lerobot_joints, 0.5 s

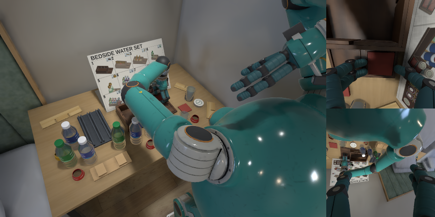R joints 139 28 -28 123 109 -97 21, 107 92 525, 33 54 -78, -59 76 28, 126, tips 0 -75 146, 12 74 147, -12 74 147. L joints 81 29 -70 63 -103 81 59, 559 77 29, 0 0 -100, 99 17 0, 55, tips 0 37 134, 12 -36 136, -12 -35 136. Torso joints 472. Base. Camera -110 411 775, 58 -32 -75, -39 -92 9
{"right_j1.pos": 139.0, "right_j2.pos": 27.5, "right_j3.pos": -28.5, "right_j4.pos": 122.8, "right_j5.pos": 108.7, "right_j6.pos": -96.7, "right_j7.pos": 20.8, "right_grip.pos": 100, "right_thumb_x.pos": 0.0, "right_thumb_y.pos": -74.9, "right_thumb_z.pos": 145.6, "right_index_x.pos": 11.5, "right_index_y.pos": 73.7, "right_index_z.pos": 146.7, "right_middle_x.pos": -11.5, "right_middle_y.pos": 73.7, "right_middle_z.pos": 146.7, "left_j1.pos": 81.4, "left_j2.pos": 28.6, "left_j3.pos": -70.2, "left_j4.pos": 62.8, "left_j5.pos": -103.2, "left_j6.pos": 81.4, "left_j7.pos": 59.5, "left_grip.pos": 44, "left_thumb_x.pos": 0.0, "left_thumb_y.pos": 36.7, "left_thumb_z.pos": 134.5, "left_index_x.pos": 11.5, "left_index_y.pos": -35.7, "left_index_z.pos": 135.6, "left_middle_x.pos": -11.5, "left_middle_y.pos": -35.3, "left_middle_z.pos": 135.6, "t1.pos": 471.7, "forward.pos": 0.0, "left.pos": 0.0, "turn_left.pos": 0.0}

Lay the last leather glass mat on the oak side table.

{"right_j1.pos": 138.9, "right_j2.pos": 27.6, "right_j3.pos": -28.5, "right_j4.pos": 122.8, "right_j5.pos": 108.7, "right_j6.pos": -96.8, "right_j7.pos": 20.7, "right_grip.pos": 100, "right_thumb_x.pos": 0.0, "right_thumb_y.pos": -74.9, "right_thumb_z.pos": 145.6, "right_index_x.pos": 11.5, "right_index_y.pos": 73.6, "right_index_z.pos": 146.8, "right_middle_x.pos": -11.5, "right_middle_y.pos": 73.6, "right_middle_z.pos": 146.8, "left_j1.pos": 80.7, "left_j2.pos": 27.3, "left_j3.pos": -70.8, "left_j4.pos": 60.3, "left_j5.pos": -103.7, "left_j6.pos": 80.3, "left_j7.pos": 58.7, "left_grip.pos": 44, "left_thumb_x.pos": 0.0, "left_thumb_y.pos": 37.1, "left_thumb_z.pos": 134.7, "left_index_x.pos": 11.5, "left_index_y.pos": -35.8, "left_index_z.pos": 135.5, "left_middle_x.pos": -11.5, "left_middle_y.pos": -35.4, "left_middle_z.pos": 135.5, "t1.pos": 471.7, "forward.pos": -0.1, "left.pos": 0.1, "turn_left.pos": 0.0}
